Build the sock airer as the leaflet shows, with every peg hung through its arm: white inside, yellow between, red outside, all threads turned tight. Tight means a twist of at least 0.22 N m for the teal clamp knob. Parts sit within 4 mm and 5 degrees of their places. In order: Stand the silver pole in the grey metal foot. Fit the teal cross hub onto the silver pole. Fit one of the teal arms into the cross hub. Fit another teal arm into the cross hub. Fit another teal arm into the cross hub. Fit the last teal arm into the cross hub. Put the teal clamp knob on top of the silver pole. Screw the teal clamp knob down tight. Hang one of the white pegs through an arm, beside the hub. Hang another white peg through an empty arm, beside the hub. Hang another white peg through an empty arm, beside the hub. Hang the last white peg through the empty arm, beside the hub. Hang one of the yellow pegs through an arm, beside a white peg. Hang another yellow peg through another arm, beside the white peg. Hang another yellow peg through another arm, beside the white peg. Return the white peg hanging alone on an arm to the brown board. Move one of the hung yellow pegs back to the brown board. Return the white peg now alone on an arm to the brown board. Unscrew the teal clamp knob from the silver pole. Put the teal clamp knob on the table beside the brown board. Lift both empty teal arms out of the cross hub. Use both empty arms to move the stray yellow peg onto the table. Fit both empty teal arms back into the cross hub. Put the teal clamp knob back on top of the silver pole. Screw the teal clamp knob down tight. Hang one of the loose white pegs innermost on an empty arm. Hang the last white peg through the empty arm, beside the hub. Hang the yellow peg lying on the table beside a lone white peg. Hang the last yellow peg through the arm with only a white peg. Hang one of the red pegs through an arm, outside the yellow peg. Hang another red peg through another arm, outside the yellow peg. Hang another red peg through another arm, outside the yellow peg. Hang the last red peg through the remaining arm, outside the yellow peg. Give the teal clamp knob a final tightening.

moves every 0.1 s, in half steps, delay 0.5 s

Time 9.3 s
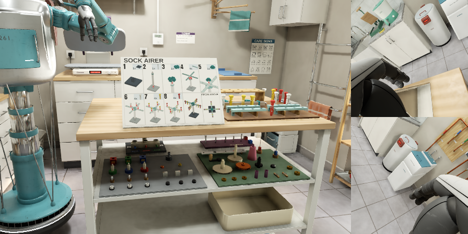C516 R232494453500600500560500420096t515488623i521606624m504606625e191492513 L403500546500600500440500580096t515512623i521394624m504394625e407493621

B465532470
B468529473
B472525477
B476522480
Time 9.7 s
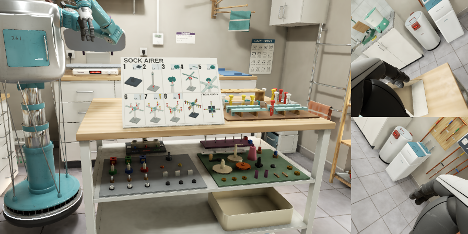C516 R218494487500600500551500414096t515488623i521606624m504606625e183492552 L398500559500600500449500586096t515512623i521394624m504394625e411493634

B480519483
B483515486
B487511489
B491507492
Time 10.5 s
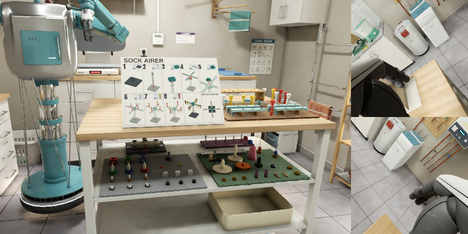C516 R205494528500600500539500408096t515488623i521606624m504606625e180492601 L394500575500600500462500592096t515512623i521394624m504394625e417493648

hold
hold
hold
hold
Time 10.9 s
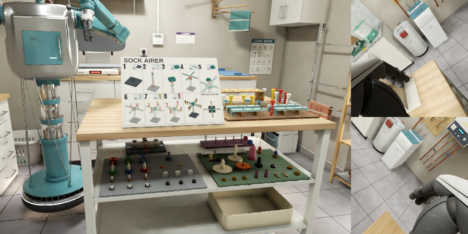C516 R205494531500600500538500407096t515488623i521606624m504606625e180492605 L394500576500600500463500593096t515512623i521394624m504394625e418493649

L512498514e515488519
L526496531499496503500e528482542
L544496552497492507500e536488568
L560502571498490511500
L574514585497486514500
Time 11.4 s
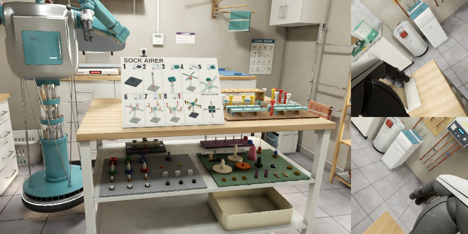C516 R205494531500600500538500407096t515488623i521606624m504606625e180492605 L393500576500600500463500593096t515512623i521394624m504394625e418493649

L581524592497482517500
L580534594495480518500
L575542590493478519500
L564542578494480516500
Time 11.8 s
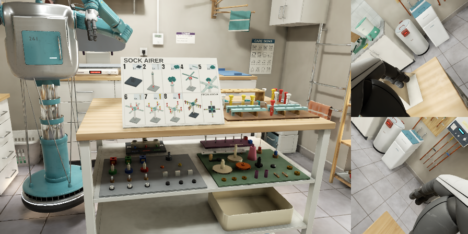C516 R204494531500600500538500407096t515488623i521606624m504606625e180492605 L398500582498600499460500592096t515512623i521394624m504394625e423491657

L556538566494482513500e477344624
L553538561493484514500e463350592
L562544571489480517500
L571552585488476518500
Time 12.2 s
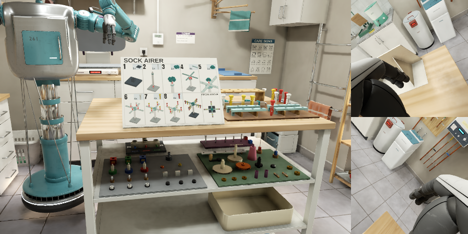C516 R205494531500600500538500407096t515488623i521606624m504606625e180492605 L414504601487599495449498586096t515512623i521394624m504394625e429489686

L577556593488472518500
L580556594486472519500
L578558592485472517500
L578558592484472516500
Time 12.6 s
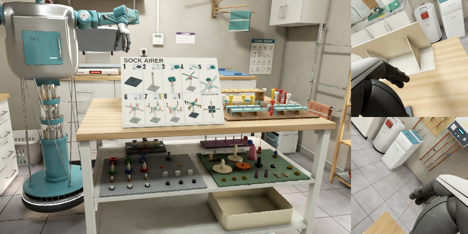C516 R204494531500600500538500407096t515488623i521606624m504606625e180492605 L426513615477597488439495579096t515512623i521394624m504394625e425462714

L575560594484474516500
L573562595484474516500
L568560587486476514500
L562554579486478512500
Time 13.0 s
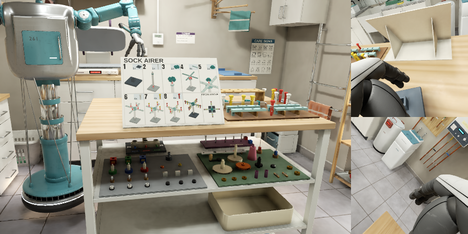C516 R204494531500600500538500407096t515488623i521606624m504606625e180492605 L441524633468591474426493567096t515512623i521394624m504394625e417448724

L552544566489480509500e488564518
L541536554490484507500e487558516
L528526539493488504500e493540507
Re500500500 L517516525495492503500e495528503
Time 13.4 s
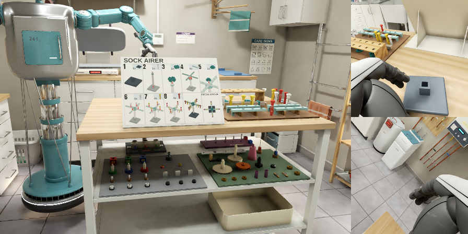C516 R205494531500600500538500407096t515488623i521606624m504606625e180492605 L457536652464583457415491552096t515512623i521394624m504394625e413461735

L508508512e497514502
Le500506500
L500502500
hold
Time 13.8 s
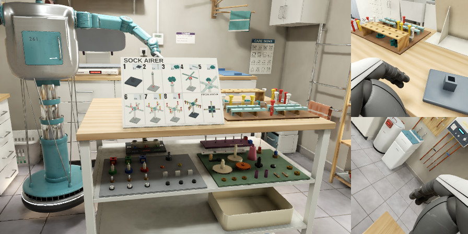C516 R205494531500600500538500407096t515488623i521606624m504606625e180492605 L469545666465575444409488541096t515512623i521394624m504394625e410475739

hold
hold
B499503498
B497508494
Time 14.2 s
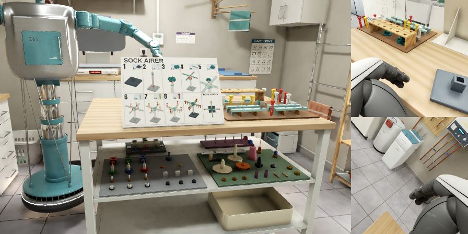C516 R205494531500600500538500407096t515488623i521606624m504606625e180492605 L471547669466574441408488538096t515512623i521394624m504394625e409479739

B494514491
B492519488
B490523485
B489527481
B487532478
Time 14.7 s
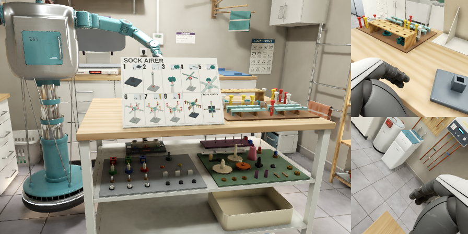C516 R204495532500600500537500407096t515488623i521606624m504606625e180492606 L471547669466574442408488538096t515512623i521394624m504394625e410479739

L503500501 B485536475
B483541473
B482545471
B481548468
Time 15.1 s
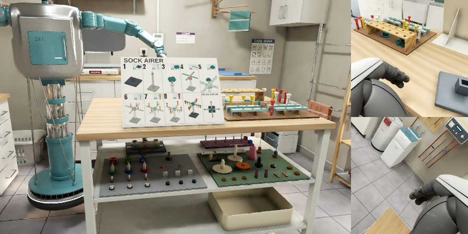C516 R206494543500600500533500406096t515488623i521606624m504606625e184492616 L478547669464574443410488542096t515512623i521394624m504394625e418479741

B480551465
B479554463
B478557462
B477560460
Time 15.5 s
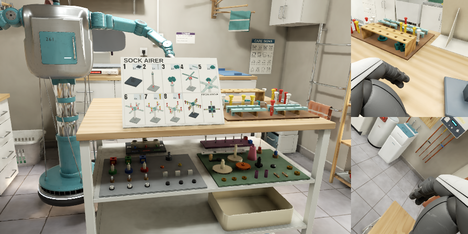C516 R209494562500600500526500403096t515488623i521606624m504606625e192492636 L490547667459574446413488549096t515512623i521394624m504394625e435479744

B476563458
B475565457
B474566456
B474567455
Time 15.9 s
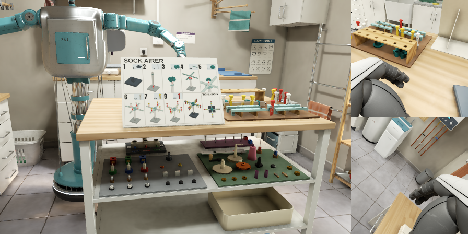C516 R216494589500600500515500401096t515488623i521606624m504606625e207492663 L507547662454574451419488558096t515512623i521394624m504394625e459479745

B474568454
B474568454
B474569454
B474569454
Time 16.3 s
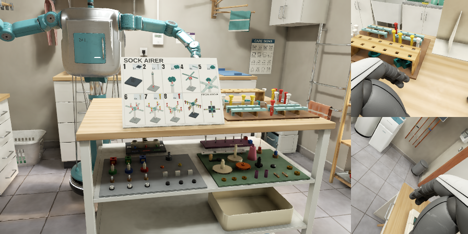C516 R228494620500600500502500400096t515488623i521606624m504606625e228492694 L526547655448574457427488568096t515512623i521394624m504394625e489479743

B474568454
B474567455
B474566456
B475564457
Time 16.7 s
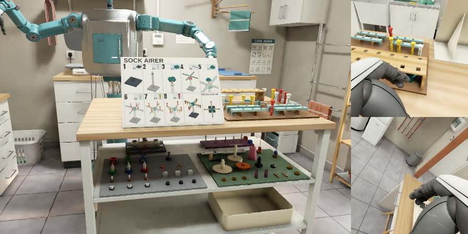C516 R245494652500600500488500401096t515488623i521606624m504606625e256492725 L546547644442574465438488577096t515512623i521394624m504394625e521479736

B476562458
B477560460
B478557462
B478554464
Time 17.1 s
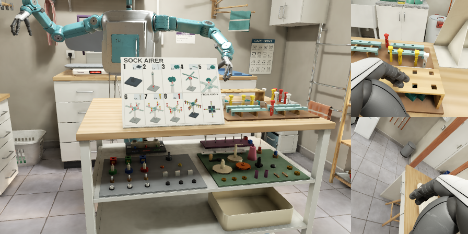C516 R267494680500600500474500403096t515488623i521606624m504606625e288492751 L563547631438574473449488585096t515512623i521394624m504394625e552479725

B479551465
B481548468
B483544470
B484540473
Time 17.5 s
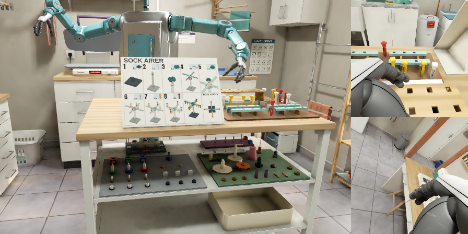C516 R290494703500600500462500407096t515488623i521606624m504606625e320492771 L578547616435574482460488591096t515512623i521394624m504394625e579479712

B485536476
B487532479
B489527481
B490523484
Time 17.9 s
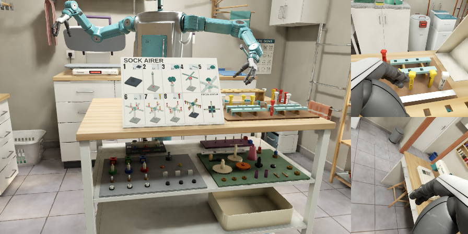C516 R311494720500600500453500412096t515488623i521606624m504606625e349492784 L588547604433574488470488595096t515512623i521394624m504394625e600479698

B492518488
B495513492
B497508495
hold
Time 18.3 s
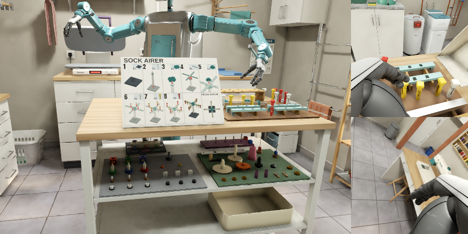C516 R326494730500600500447500415096t515488623i521606624m504606625e370492792 L594547594433574493477488597096t515512623i521394624m504394625e613479687

hold
hold
hold
hold
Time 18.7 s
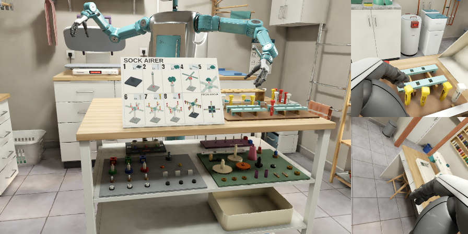C516 R334494734500600500444500417096t515488623i521606624m504606625e381492795 L597547590432574495480488597096t515512623i521394624m504394625e620479680

hold
hold
Li501500500m501500500
Li502500500
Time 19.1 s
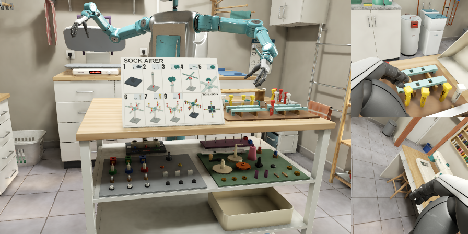C516 R334494734500600500444500417096t515488623i521606624m504606625e382492795 L597547589433574495480488597096t515512623i521394624m504394625e621479680

Lm502500500
Li502500500
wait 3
L499514496t500498501i500505501m500502500
L498530494t500493501i500511501m500508500e495530489
L497548488t500488501i500514501m500512500e491542482
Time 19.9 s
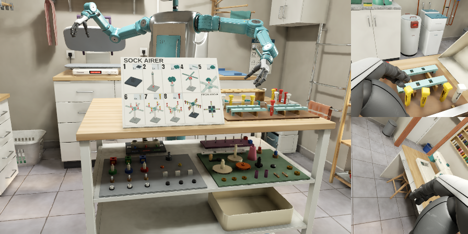C516 R334494734500600500444500417096t515488623i521606624m504606625e382492795 L597547589433574495480488597096t515512623i524395624m506394625e621479680

L496560486500502500500t500487501i500512500m500512500e487540473
L496558486t500490501i500511500m500512500e486534471
L498548489t500495499i500511500m500512500e487534480
L500530493497500499500t500497498i500511500m500512500e487552506
L501524497499500498500t500493499i500511500m500512500e483576521
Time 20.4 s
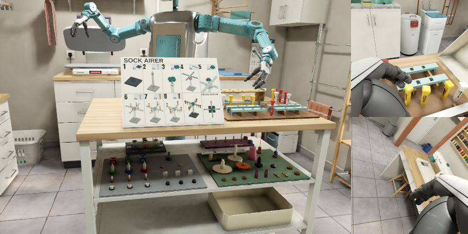C516 R334494734500600500444500417096t515488623i521606624m504606625e382492795 L597551588432574496480488597093t515509624i524403626m506399625e620482679

L500516500t500490500i500512500m500512500e485558517
L499508498t500489500i500506500m500512500e492524506
Lt500489500i500506500m500505500
Lt500490500m500505500
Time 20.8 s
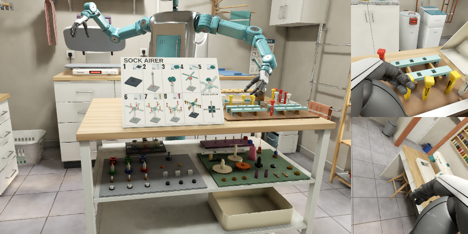C516 R334494734500600500444500417096t515488623i521606624m504606625e382492795 L596562586432573496482488598066t516496625i524417626m506414625e617490674

Lt500497500i500502500m500501500
Lt500494499i499505499m500507499
Lt500498500i500501500m500501500
Lt500495500
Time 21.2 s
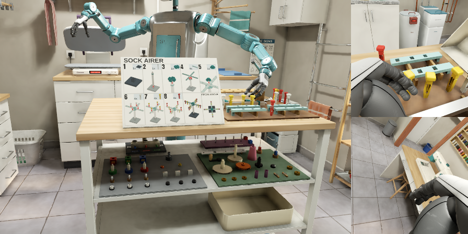C516 R334494734500600500444500417096t515488623i521606624m504606625e382492795 L596565585433574496482488598042t515486625i524429626m506429625e615501677

Lt500491499i500503499m500503499
Lt500498500i500499500m500499500
hold
hold
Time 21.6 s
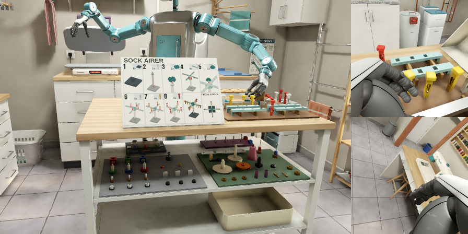C516 R334494734500600500444500417096t515488623i521606624m504606625e382492795 L596565585433574496481488598030t515478624i523433625m506433625e615501677

L500510500501500502500t500501500
L500526500e484534501
L494540502e473558503
L485546503e467564505
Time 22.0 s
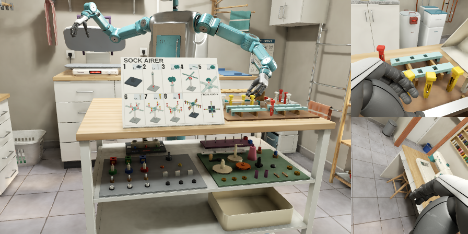C516 R334494734500600500444500417096t515488623i521606624m504606625e382492795 L596565585433574496481488598024t516473624i523434625m506434625e615501677

L479538502e472550504
L481528501e479534504
L486514500e488518503
hold
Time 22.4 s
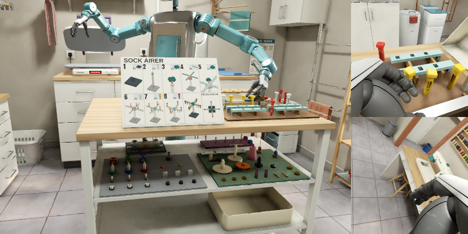C516 R334494734500600500444500417096t515488623i521606624m504606625e382492795 L596569585432573496481488597027t515474624i524432625m506432625e613503676

hold
Li500501500
L500502500t500496500i500505500m500505500
hold
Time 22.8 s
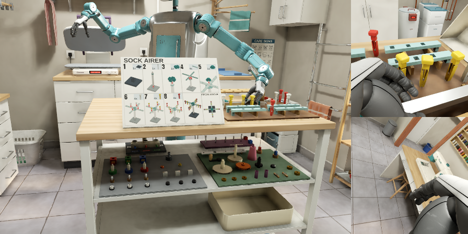C516 R334494734500600500444500417096t515488623i521606624m504606625e382492795 L592576586432573496481488597027t515474624i524432625m506432625e607514677

Li500505500
Lt500496500i500505500m500505500
Lt500501500i500505500m500505500
Lt499500500i500501500m501500500
Lt500491497i499503498m500502498
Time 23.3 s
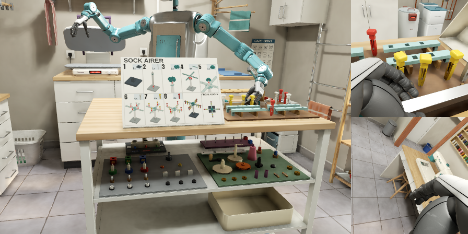C516 R334494734500600500444500417096t515488623i521606624m504606625e382492795 L591576586432573496481488597023t516473624i524435626m506434625e607515677

Lt501482495i499506497m500505497
Lt502478493i499509497m499509496
Lt502481494
Li498510497m499510496
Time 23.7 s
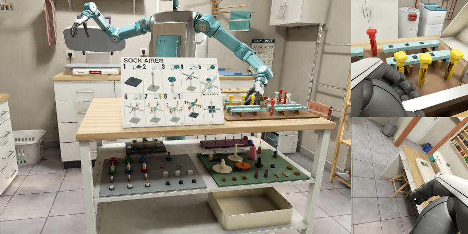C516 R334494734500600500444500417096t515488623i521606624m504606625e382492795 L591576586432573496481488597018t515472625i524440626m506438626e607515677

hold
hold
L512486499t502481494
L523470499
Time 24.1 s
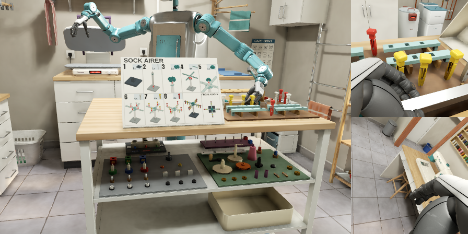C516 R334494734500600500444500417096t515488623i521606624m504606625e382492795 L591576586432573496481488597015t515469624i524439625m506438625e607515677

L521444498
L512418499
L503394501
L496382501501502497500
L488376501502504496500
L482376502501506494500
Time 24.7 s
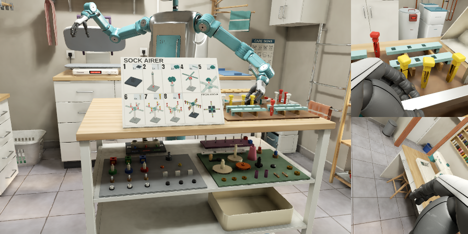C516 R334494734500600500444500417096t515488623i521606624m504606625e382492795 L594573586432573496481488597015t515469624i523439625m506439625e608514677

L464380507501510490500e517452508
L445388511501516483500e512460499
L420406517501522476500
L401428521500528471500
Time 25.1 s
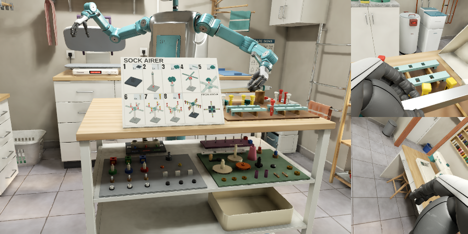C516 R334494734500600500444500417096t515488623i521606624m504606625e382492795 L595553586433574496481488598015t515469624i523439625m506439625e615502681

L384452525498530465500
L376470527497532463500e494468451
L373482530494534463500e485468435
L372486528492534462500e477468422
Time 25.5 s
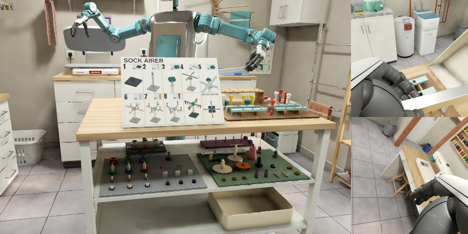C516 R334494734500600500444500417096t515488623i521606624m504606625e382492795 L588528587439580501487489599015t515469624i523439625m506439625e619491683

L371490531492532462500
L371488531488532465500
L371492534487532466500
L371490534484532465500
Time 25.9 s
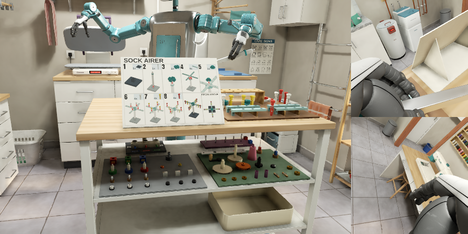C516 R334494734500600500444500417096t515488623i521606624m504606625e382492795 L566517593462592511505491599015t515469624i523439625m506439625e619483675

L374490534482532466500e391456388
Re501498502 L374492534481532467500e372452395
L373496537478532467500e354454408
L373498537475532466500i499511496m500508497e336456424
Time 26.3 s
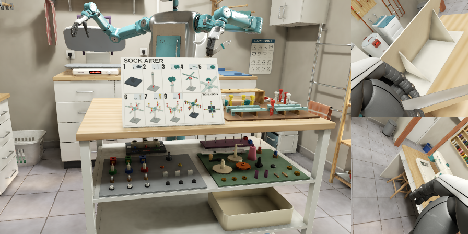C516 R334494734500600500444500417096t515488623i521606624m504606625e382492795 L540515599492599510527493596015t515469624i523439625m506439625e612475657

L373506537471534467500
L377516536469536468500
L389530536468534471500
L406540532468532473500
